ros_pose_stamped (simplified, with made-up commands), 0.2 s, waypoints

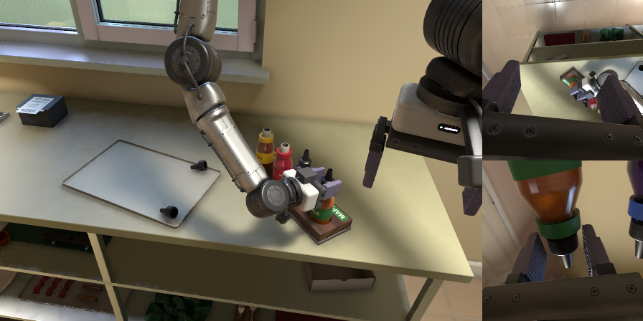R 156 103 161, -81 57 -12, -58 -82 0, 46. L 483 234 457, 0 0 -100, 0 -100 0, 94. Base. Camera 849 169 718, -74 -31 -60, -40 92 2
right_pose: {position: {x: 0.1564, y: 0.1026, z: 0.1611}, orientation: {x: -0.715, y: 0.226, z: 0.630, w: 0.203}}
right_gripper: {position: 0.0457}
left_pose: {position: {x: 0.4827, y: 0.2337, z: 0.4575}, orientation: {x: 1.000, y: 0.000, z: 0.000, w: 0.000}}
left_gripper: {position: 0.0940}
base: {forward: 0.0000, left: 0.0000, turn_left: 0.000}

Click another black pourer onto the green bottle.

right_pose: {position: {x: 0.1564, y: 0.1026, z: 0.1601}, orientation: {x: -0.715, y: 0.227, z: 0.630, w: 0.202}}
right_gripper: {position: 0.0484}
left_pose: {position: {x: 0.4825, y: 0.2336, z: 0.4570}, orientation: {x: 1.000, y: 0.000, z: 0.000, w: 0.000}}
base: {forward: -0.0001, left: 0.0001, turn_left: 0.000}
